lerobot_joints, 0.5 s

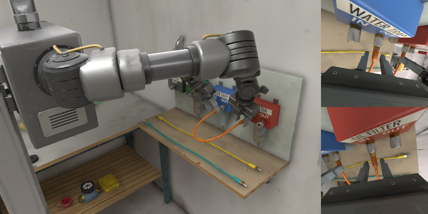R joints 94 27 -121 72 -39 10 -39, 688 -228 178, 28 27 -92, 5 -96 -27, 32. L joints 56 -11 -25 46 -58 -55 -86, 682 -84 175, 31 -44 -84, 3 -88 48, 32. Torso joints 945. Camera -71 -828 720, 48 76 -44, 82 -57 -7
{"right_j1.pos": 93.8, "right_j2.pos": 27.4, "right_j3.pos": -121.3, "right_j4.pos": 72.0, "right_j5.pos": -39.2, "right_j6.pos": 10.3, "right_j7.pos": -39.4, "right_grip.pos": 29, "left_j1.pos": 55.6, "left_j2.pos": -10.6, "left_j3.pos": -24.6, "left_j4.pos": 46.0, "left_j5.pos": -57.6, "left_j6.pos": -54.5, "left_j7.pos": -86.4, "left_grip.pos": 29, "t1.pos": 944.6}

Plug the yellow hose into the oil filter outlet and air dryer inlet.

{"right_j1.pos": 96.3, "right_j2.pos": 31.1, "right_j3.pos": -120.2, "right_j4.pos": 77.5, "right_j5.pos": -41.1, "right_j6.pos": 8.0, "right_j7.pos": -36.1, "right_grip.pos": 32, "left_j1.pos": 53.2, "left_j2.pos": -9.3, "left_j3.pos": -19.9, "left_j4.pos": 55.4, "left_j5.pos": -68.3, "left_j6.pos": -62.0, "left_j7.pos": -75.3, "left_grip.pos": 32, "t1.pos": 944.6}
